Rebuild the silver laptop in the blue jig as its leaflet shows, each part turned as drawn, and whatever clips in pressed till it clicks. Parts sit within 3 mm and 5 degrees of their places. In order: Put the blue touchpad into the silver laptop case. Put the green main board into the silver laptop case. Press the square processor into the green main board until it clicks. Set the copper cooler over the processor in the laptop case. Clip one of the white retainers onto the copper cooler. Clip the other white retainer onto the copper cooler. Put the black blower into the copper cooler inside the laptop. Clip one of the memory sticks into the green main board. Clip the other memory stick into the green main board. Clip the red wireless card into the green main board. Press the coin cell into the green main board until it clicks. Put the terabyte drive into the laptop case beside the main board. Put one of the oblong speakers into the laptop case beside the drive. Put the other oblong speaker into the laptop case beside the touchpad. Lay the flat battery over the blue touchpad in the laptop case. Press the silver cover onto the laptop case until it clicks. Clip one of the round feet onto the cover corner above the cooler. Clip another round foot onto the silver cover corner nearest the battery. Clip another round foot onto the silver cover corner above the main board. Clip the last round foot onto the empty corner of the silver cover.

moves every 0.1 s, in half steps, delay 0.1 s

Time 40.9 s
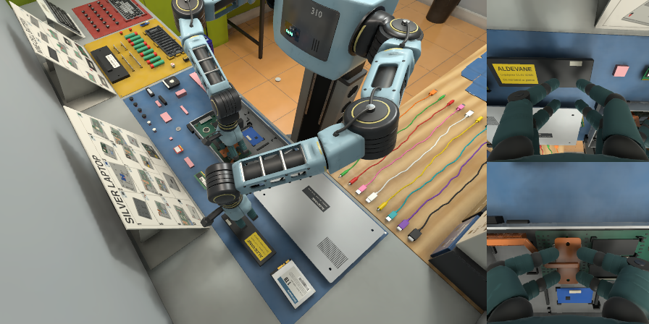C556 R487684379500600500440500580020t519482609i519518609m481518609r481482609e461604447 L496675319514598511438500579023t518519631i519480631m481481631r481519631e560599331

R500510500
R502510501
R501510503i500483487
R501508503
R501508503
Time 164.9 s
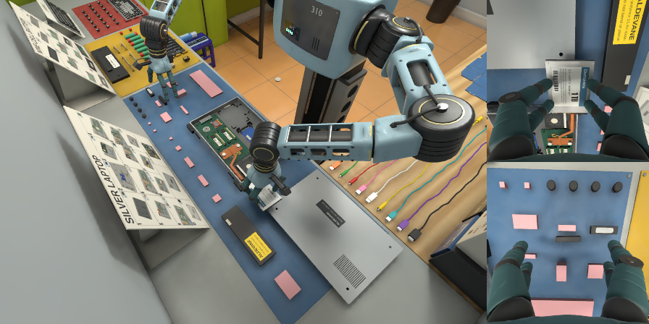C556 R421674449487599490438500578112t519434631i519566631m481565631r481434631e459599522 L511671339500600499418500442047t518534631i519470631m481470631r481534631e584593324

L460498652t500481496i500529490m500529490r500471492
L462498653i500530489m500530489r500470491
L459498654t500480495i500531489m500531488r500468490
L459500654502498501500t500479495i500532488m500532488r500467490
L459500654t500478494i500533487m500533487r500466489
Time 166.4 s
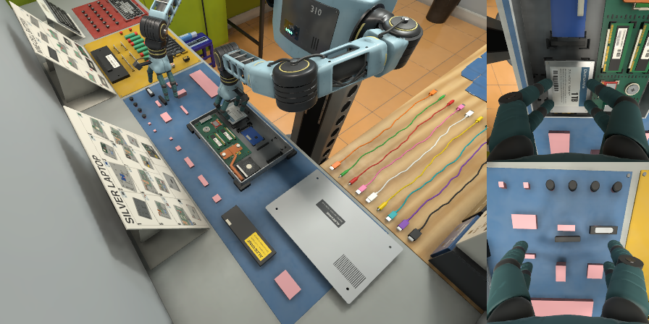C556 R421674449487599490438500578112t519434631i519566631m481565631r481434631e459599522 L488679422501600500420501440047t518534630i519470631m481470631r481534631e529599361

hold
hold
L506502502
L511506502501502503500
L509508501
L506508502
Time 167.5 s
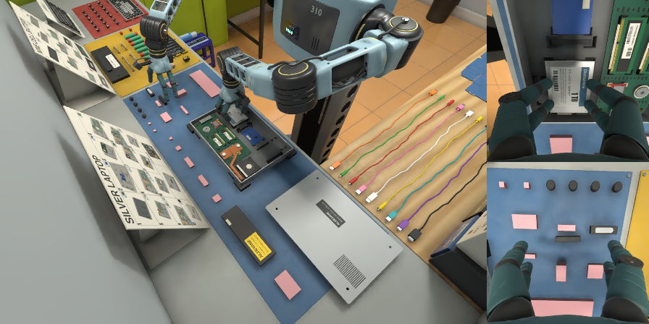C556 R421674449487599490438500578112t519434631i519566631m481565631r481434631e459599522 L489682423499600500419500441047t518534630i519470631m481470631r481534631e529601362

hold
Rt500506500i500494500m500494500r500506500 L502500501t500474493i500538484m500538484
R503498499499500502500t500512500i500488500m500488500r500512500 L502500504t500480496i500529490m500529490r500469491
L502498504t500492499i500510498m500510498r500487498
R502500501t500511499i500489499m500489499r500511499 Lt500501500i500496500m500496500r500500501
Rt500511500i500490500m500489500r500511500 Li500494500m500494500r500502500
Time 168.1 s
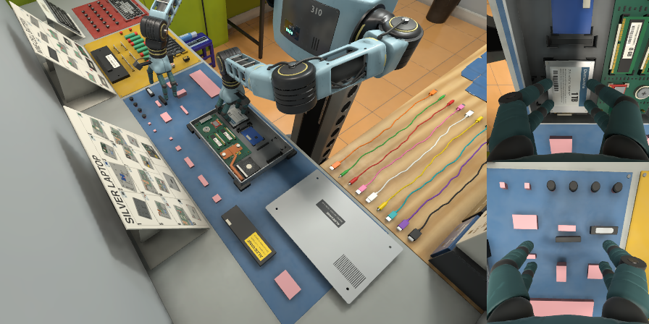C556 R421674449486599489438500578096t519444632i519556632m481556632r481444632e459599522 L489682423500600500419500441048t518534630i519470631m481470631r481534631e529601362

R502502501t500511500i500489500m500489500r500511500 L502496501t500502501i500493500m500493500
Rt500512500i500488500m500488500r500512500 L503492499i500495500m500495500
Rt500511500i500489500m500489500r500511500 L503488499i500498500m500498500
R503500499t500512500i500489500m500489500r500511500 L504480498
Rt500511500i500488500m500488500r500512500 L503470492
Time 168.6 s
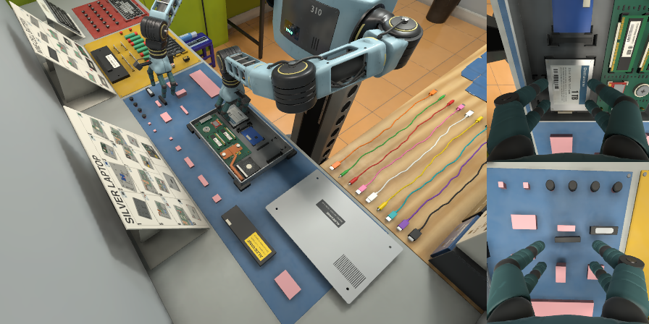C556 R421674449486598489438500578064t519461631i519541631m481541631r481459631e459599522 L489681423500600500419500441056t519536631i519464631m481464631r481536631e529601362

R504502500t500505500i500489500m500490500r500510500 L505460473
Rt500504500i500495500m500495500r500505500 L508454446
L512466406
Rt500508498i500491498m500491498r500509498 L515482372500498500500
Rt500501500i500498500m500498500r500501500 L516494351
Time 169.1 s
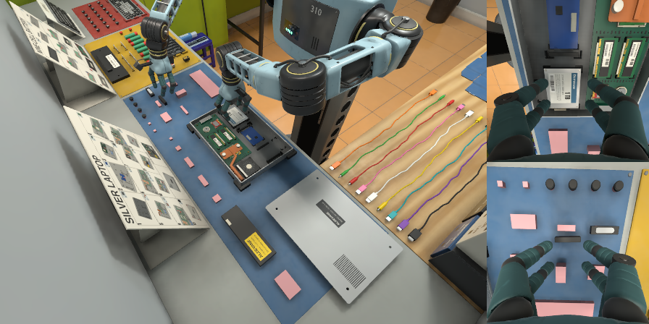C556 R421675449486598489438500578043t519471631i519530631m481530631r481470631e459599522 L490674415499600500419500441056t519536631i519464631m481464631r481536631e533596355

Ri500499500m500499500r500501500 L518498344
L520500342
R502498501 L521502340
L519500339498498499500
L519500339
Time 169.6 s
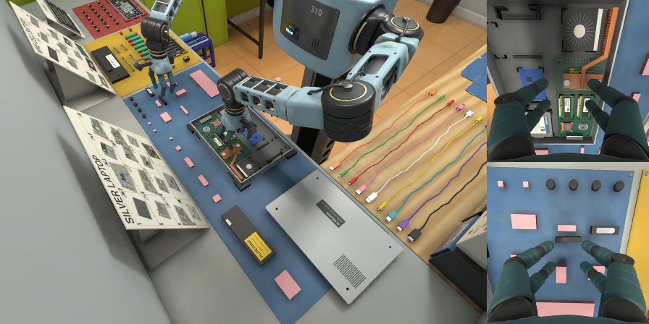C556 R421675449486598489438500578039t519472631i519528631m481527631r481473631e459599522 L493673381499600501420500441056t519536631i519464631m481464631r481536631e552594336

L518500341
L518500341
L518500341
L519500339e545502486
L519500339498498499500e527502491
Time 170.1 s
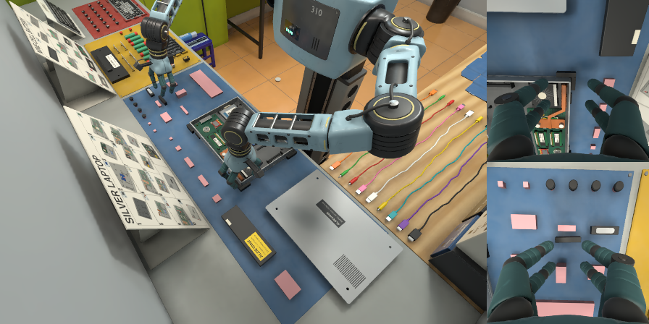C556 R421675449486598489438500578039t519472631i519528631m481527631r481473631e459599522 L497673346500600501420500440056t519536631i519464631m481464631r481536631e568595328

L518500344
L516504363
L514510388
L509510425
L504510460
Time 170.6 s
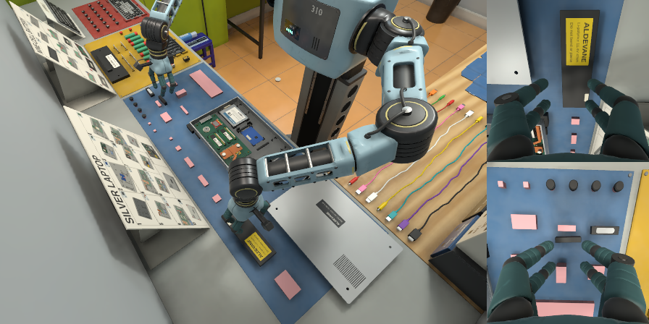C556 R421675449486598489438500578039t519472631i519528631m481527631r481473631e459599522 L500674314500600502421501439056t519536631i519464631m481464631r481536631e573597326

L501506484
hold
L502500501
hold
hold
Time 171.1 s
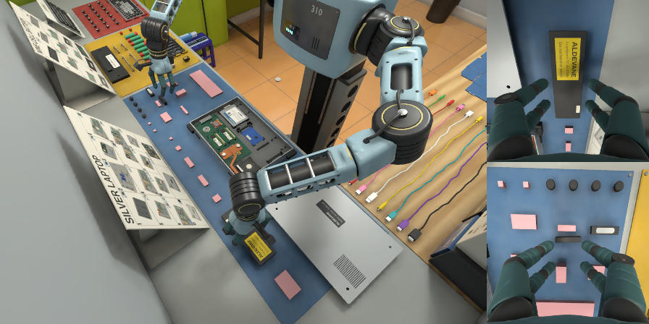C556 R421675449486598489438500578039t519472631i519528631m481527631r481473631e459599522 L501676308500600501421501439056t519536631i519464631m481464631r481536631e572598327

R502508501
R502516504499498502500
R502526504
R503530502
R502532501
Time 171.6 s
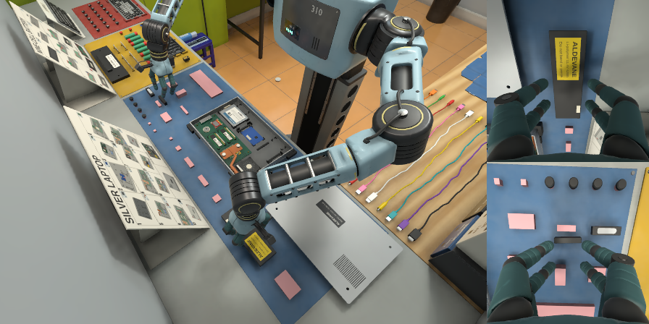C556 R421677449486598489437500578039t519472631i519528631m481527631r481473631e459600522 L501676308500600501421500439056t519536631i519464631m481464631r481536631e572598327

R502532501
R502526501
R502516501
R502508501
hold
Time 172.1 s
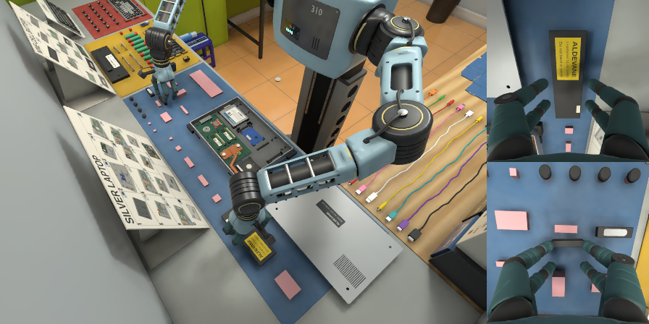C556 R421684449486598489437500578039t519472631i519528631m481527631r481473631e458601521 L501676308500600501421500439056t519536631i519464631m481464631r481536631e572598327

R503500499
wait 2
R502502501t500505500i500495500m500495500r500505500
R500504500
Rt500505500i500495500m500495500r500505500
Rt500506500i500499500m500495500r500505500
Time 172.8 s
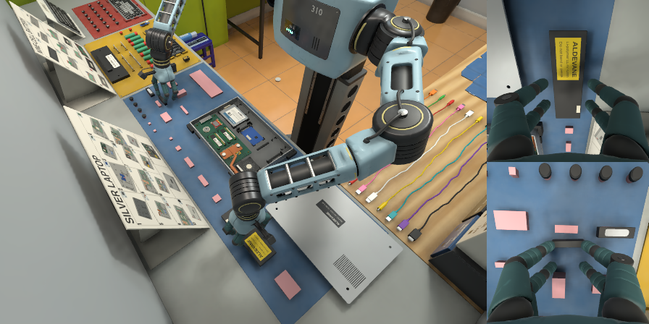C556 R421684449486598488437500578035t519475631i519526631m481525631r481475631e458601521 L501676308500600501421500439056t519536631i519464631m481464631r481536631e572598327

Rt500503499i500496499m500496499r500503499
Rt500508497i500487496m500489496r500511496
R501504503501500498500t500513495i500478493m500482493r500518493
Rt500516494i500475491m500481492r500520492
R502498501t500516495r500513495
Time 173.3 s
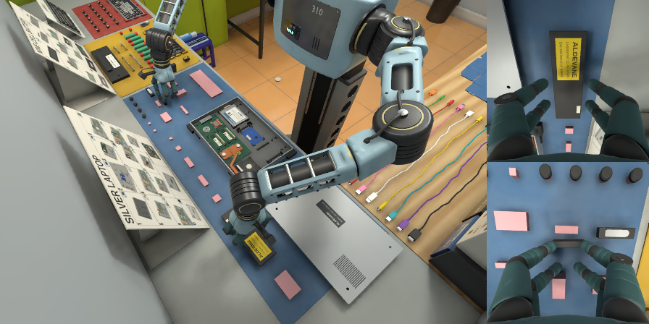C556 R421684449486598488437500578032t519477631i519525631m481513628r481486628e458601520 L501676308500600501421500439056t519536631i519464631m481464631r481536631e572598327

R502492501m500494498
R503474502501500498500r500505498
R507454500503500495500t500511497i500482495m500502501r500498501
R517440496512500484500t500507498i500488497m500507503r500493503
R530440490523500472500t500508498i500487497m500505502r500494502
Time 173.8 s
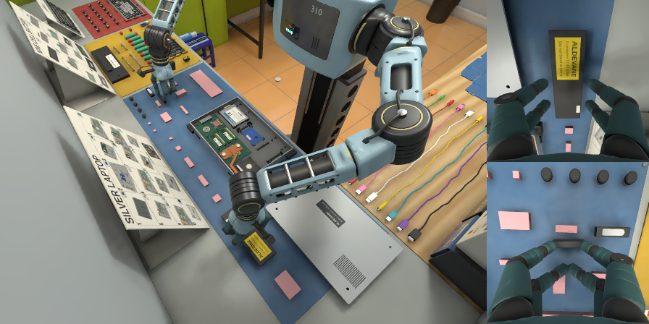C556 R421681449487599489437500578032t519477631i519525631m481506626r481493626e458600521 L501676308500600501421500439056t519536631i519464631m481464631r481536631e572598327

R546454484541502450500t500510498i500484496m500502501r500498501
R559470478554502433500t500511497i500482495m500497499r500503499
R567488473563502419500t500513496i500480493m500494497r500506497e452510340
R570502471564500417500t500514495i500477492m500492496r500508496e468526326
R564518474557500429500t500516494i500475491m500492496r500508496
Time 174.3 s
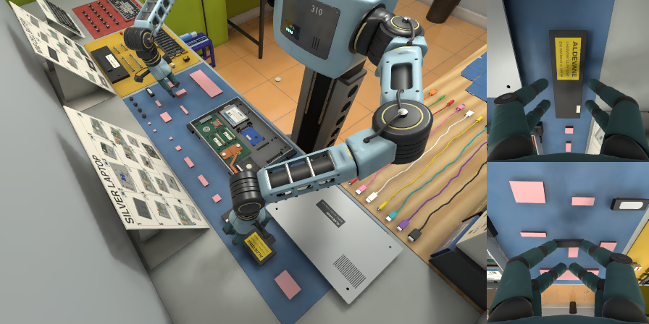C556 R431672447525595519438500579032t519477631i519525631m481509627r481491627e451600503 L501676308500600500421500439056t519536631i519464631m481464631r481536631e572598327

R553534479543500447500r500506498
R536534487528500468500t500513496i500478493m500498500r500502500
R521528497512500484500t500508498i500485496m500505502r500495502
Rt500507499i500488497m500507503r500493503
R503506502501500498500m500506502r500494502
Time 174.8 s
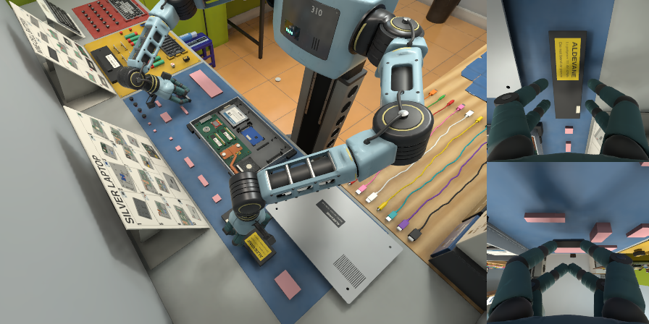C556 R442677443557569545438500579032t519477631i519525631m481507627r481493626e450609478 L501676308500600501421500439056t519536631i519464631m481464631r481536631e572598326

Rt500507498
Rr500499500
hold
hold
R502502504
R502506504
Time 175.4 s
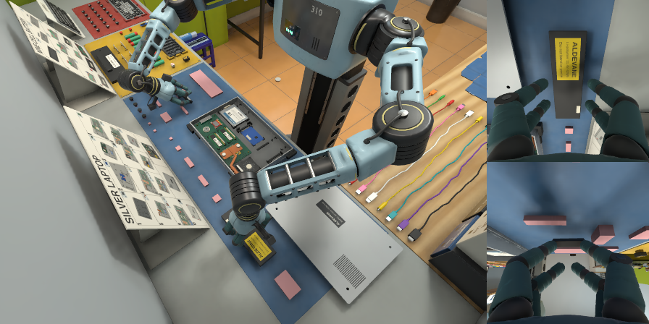C556 R442678443558568545438500579032t519477631i519525631m481513628r481488628e450609477 L501676308500600501421500439056t519536631i519464631m481464631r481536631e572598326

R502508504
R501508503
R502508501
R502510501
R502508501
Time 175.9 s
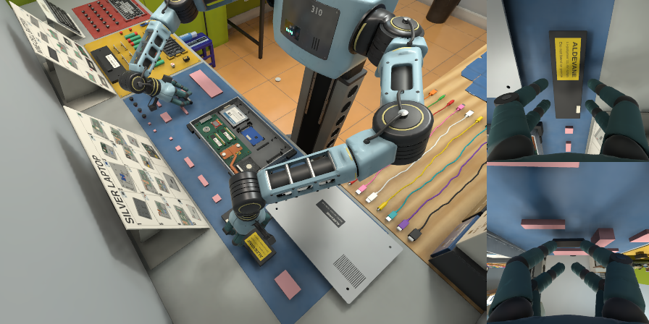C556 R442680444558568545438500579032t519477631i519525631m481513628r481488628e450610476 L501676308500600501421500439056t519536631i519464631m481464631r481536631e572598326

R501506503
hold
R503502502
hold
hold
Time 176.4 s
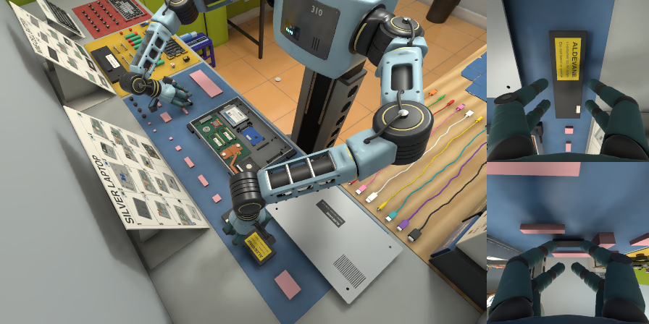C556 R442681444557568545438500579032t519477631i519525631m481513628r481488628e451611476 L501676308500600501421500439056t519536631i519464631m481464631r481536631e572598326

hold
Rt500506498i500489497m500501500r500498500 Lt500497499i500504500m500504500r500496500
R502498501t500502499i500494498m500507501r500493501 Lt500488498i500517498m500517497r500483497
Rt500497500i500500499m500513502r500487502 Lt500497500i500505500m500505500r500495500
Rt500495501i500503500m500514503r500486503 Lt500486498i500520496m500520496r500480496
Rm500510502r500490502 Lt500502501i500496501m500495501r500504501
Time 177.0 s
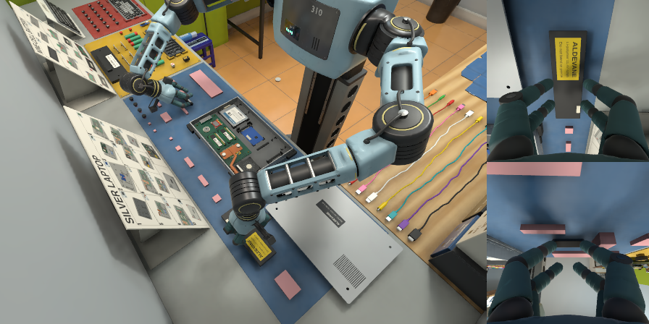C556 R442682443557568545438500579033t519476631i519525631m481518629r481482629e451611476 L501676308500600501421500439039t519529630i519474630m481474630r481526630e572598327

Rt500497500
Li500490502m500490502r500510502
hold
hold
hold
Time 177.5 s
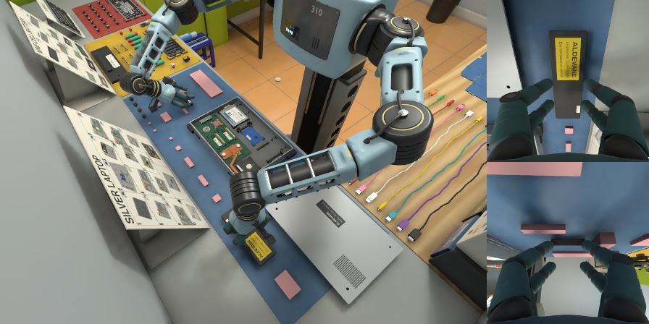C556 R442682443557568545438500579040t519472631i519528631m481527631r481473631e451611476 L501676308500600501421500439044t519530631i519470631m481470631r481530631e572598326

hold
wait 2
R501496503
R502494501
R503490502
R503486502
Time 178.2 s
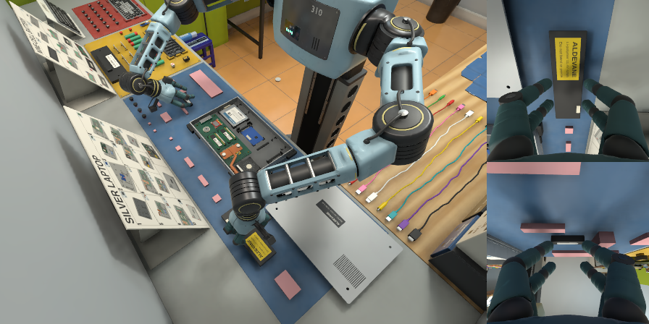C556 R442681443557568545438500579040t519472631i519528631m481527631r481473631e451611476 L501676308500600501421500439045t519530631i519469631m481470631r481531631e572598326

R503478502499500502500
R502470504495500508500
R506460506487500518500
R511464512475500532500
R518478516462500549500
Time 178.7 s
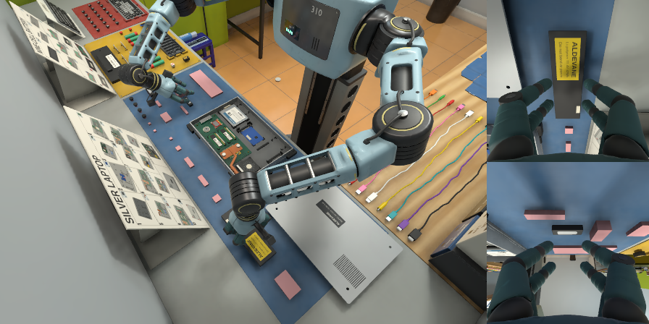C556 R442675444552574542438500578040t519472631i519528631m481527631r481473631e449607481 L501676308500600501421500439045t519530631i519469631m481470631r481531631e572598326

R522492518454500558500
R521498516452500557500
R520500510461500546500
R516500505475500529500
R511500502486500515500
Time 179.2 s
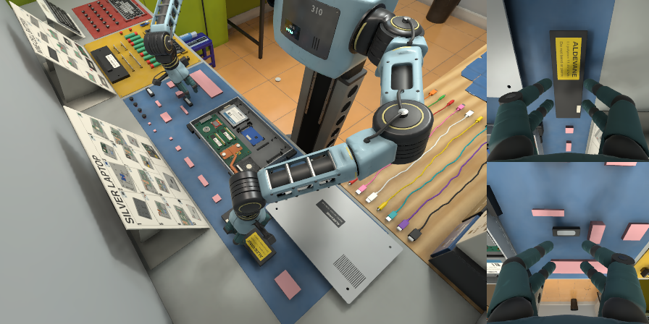C556 R445675446517597515438499579040t519472631i519528631m481527631r481473631e452600509 L501675308500600501421500439045t519530631i519469631m481470631r481531631e572598327

hold
hold
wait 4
R501500503
hold
hold
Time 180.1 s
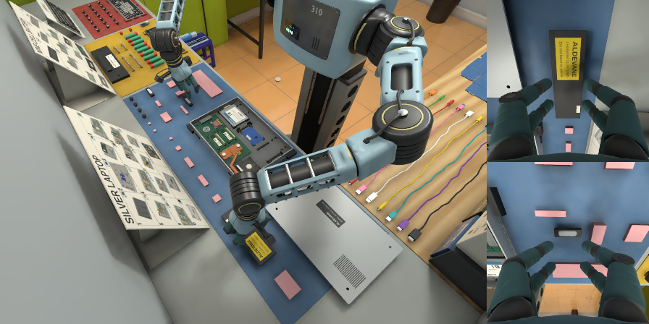C556 R446675446513599511438500579040t519472631i519528631m481527631r481473631e454599513 L501676308500600501421500439045t519530631i519469631m481470631r481531631e572598327

hold
R504506500500502500500
R506516502500504500500
R506524502
R503528502
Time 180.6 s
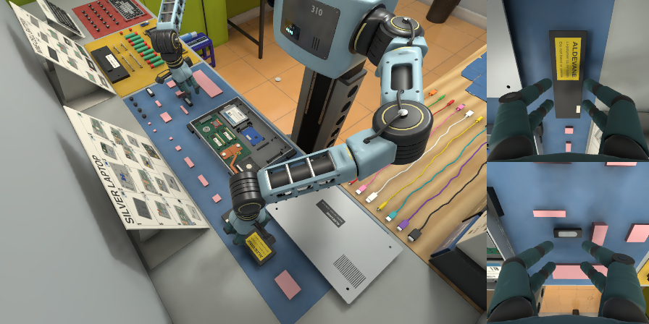C556 R446677447514599510439500579040t519472631i519528631m481527631r481473631e454600513 L501676308500600501421500439045t519530631i519469631m481470631r481531631e572598327

R502530501
R502530501
R502524501
R502518501
hold
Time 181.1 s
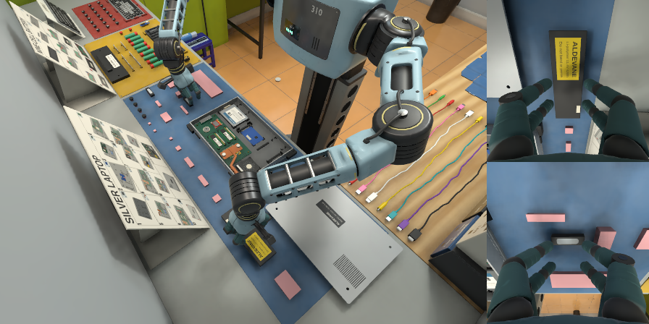C556 R446683447514598510440500580040t519472631i519528631m481527631r481473631e454602512 L501676308500600501421500439045t519530631i519469631m481470631r481531631e572598327

hold
hold
R502500501t500506500i500495500m500495500r500505500
R502502501t500510500
Rt500505500i500495500m500495500
Ri500494500m500495500r500505500
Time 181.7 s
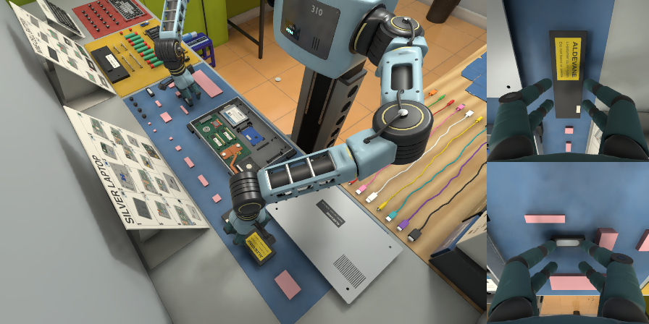C556 R446684447513599510440500580033t519477631i519526631m481524631r481476631e454602511 L501676308500600501421500439045t519530631i519469631m481470631r481531631e572598327

Rt500499500i500499500m500495500r500505500
Rt500508498i500488497m500489497r500510497
Rt500517494i500476491m500479491r500520491
Rt500523491i500467485m500472485r500528486
R502498501m500479488r500522489
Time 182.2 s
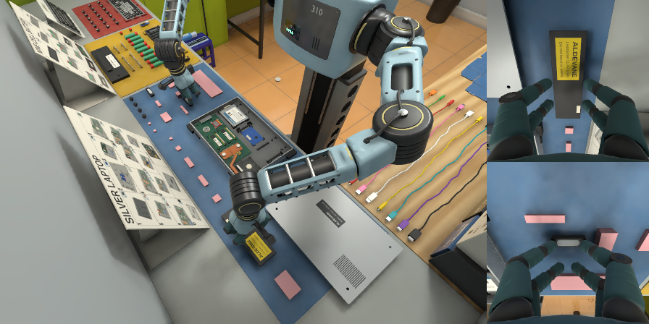C556 R446684447513599510440500580032t519477631i519525631m481508627r481491627e454602511 L501676308500600501421500439045t519530631i519469631m481470631r481531631e572598327

R502492501m500487493r500513493
R503474502
R509454501e500478504
R530442493e501478506
R556440486
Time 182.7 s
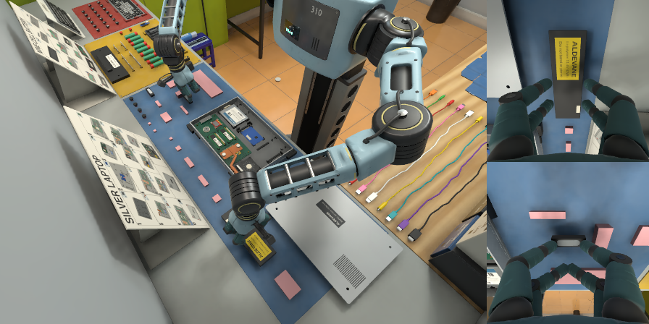C556 R447679447513599510440500580032t519477631i519525631m481505625r481494625e454601512 L501676308500600501421500439045t519530631i519469631m481470631r481531631e572598327

R593454476
R622470471
R643486465501502498500
R653496464
R656504464e477510417
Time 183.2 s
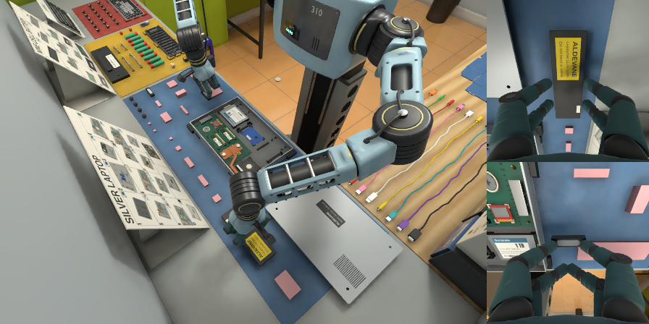C556 R470671441513599511440499580032t519477631i519525631m481505625r481494625e453599510 L501676308500600501421500439045t519530631i519469631m481470631r481531631e572598327

R650508465e479514402
R632522470e484516398
R608534476e491524409
R571534486e498524435
R538526493e502518463
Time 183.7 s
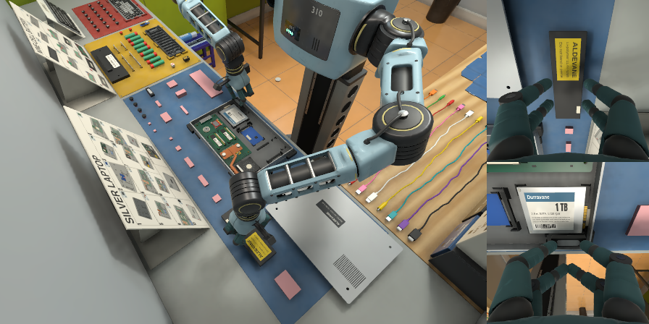C556 R498675434513599511440499580032t519477631i519525631m481505625r481494625e449602490 L501676308500600501421500439045t519530631i519469631m481470631r481531631e572598327

R515516498e501512487
R504506500e501506498 L501498503
Re502506501
hold
hold
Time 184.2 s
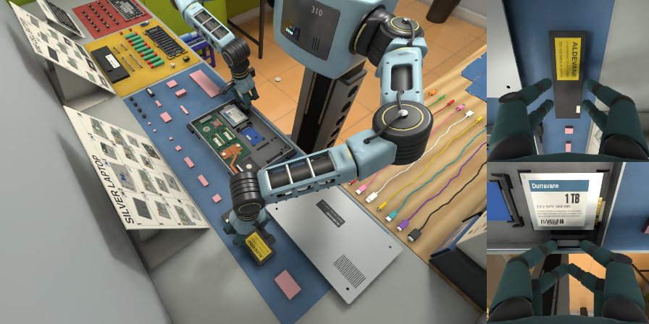C556 R501678433514598511440500580032t519477631i519525631m481505625r481494625e449604486 L501676308500600501421500439045t519530631i519469631m481470631r481531631e572598327

R500502500
R500506500
R500510500
R500512500
R500512500
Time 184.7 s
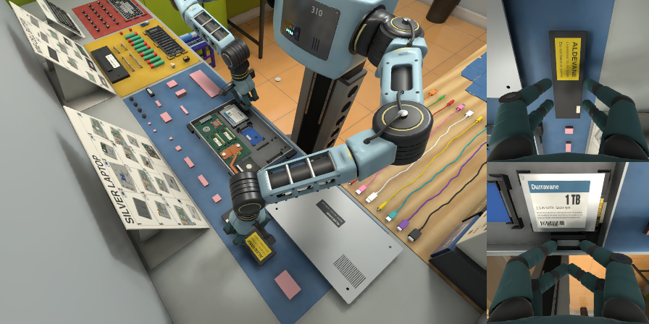C556 R501679433514598511440500580032t519477631i519525631m481505625r481494625e449605486 L501676308500600501421500439045t519530631i519469631m481470631r481531631e572598327

R502510501
R502508501
R501510503
R499510502
hold
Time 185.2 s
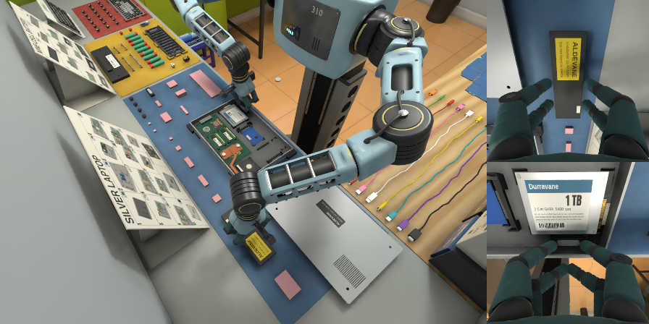C556 R501681433514598511440500580032t519477631i519525631m481505625r481494625e449606485 L501676308500600501421500439045t519530631i519469631m481470631r481531631e572598327

hold
R500502500m500488493r500512494
R502500501t500516494i500474490m500495498r500504498
Rt500505499i500490497m500510504r500490504
R501498503t500496500i500501499m500521505r500479505
Rt500495500i500503500m500521505r500479505
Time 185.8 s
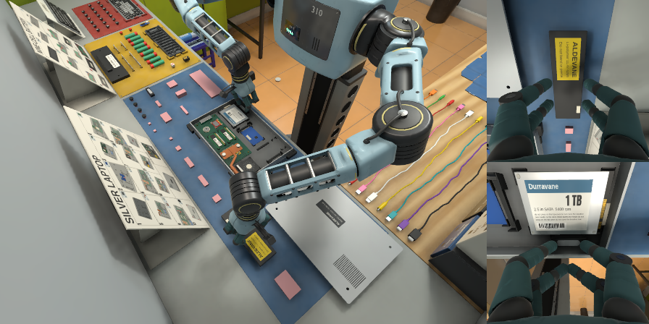C556 R501681433514598511440500580032t519477631i519525631m481507626r481493626e449606485 L501676308500600501421500439045t519530631i519469631m481470631r481531631e572598327

R502496501t500494500i500503500r500485503
R502492501t500497500
R502488501i500501500
R499482502
R495474504m500501500
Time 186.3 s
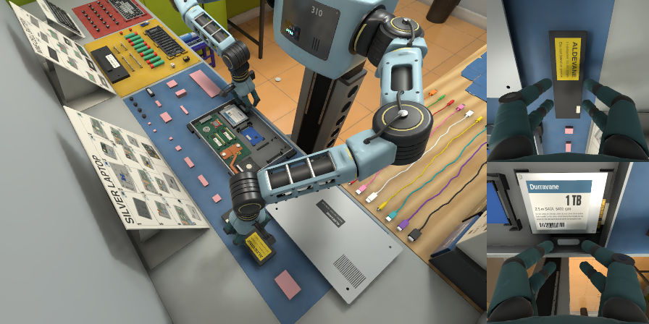C556 R501680433514598511440500580040t519472631i519528631m481527631r481473631e449606485 L501676308500600501421500439045t519530631i519469631m481470631r481531631e572598327

R476462508499500502500
R450456516
R414466528499500502500
R384482538499500502500
R363496544498500503500
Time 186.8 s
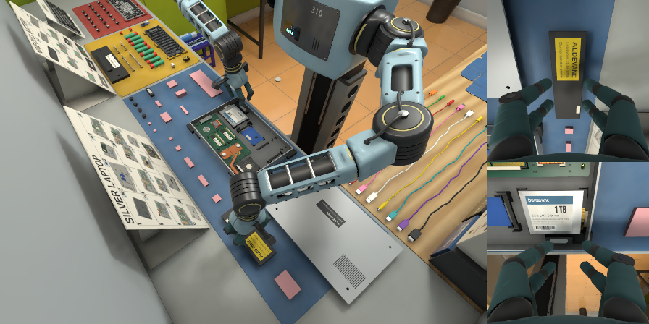C556 R493673435513599510440500580040t519472631i519528631m481528631r481473631e449601494 L501676308500600501421500439045t519530631i519469631m481470631r481531631e572598327

R352500546
R350500547498498506500e525486573
R350500547
R350498547498498506500
R350498547
